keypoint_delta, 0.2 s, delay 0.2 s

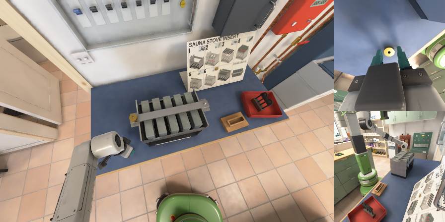R -204 622 51, 0 100 -1, 89 0 -45, 42. Camera 649, 0 91 41, 100 0 0

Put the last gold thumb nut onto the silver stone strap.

R500514500499499500499499500
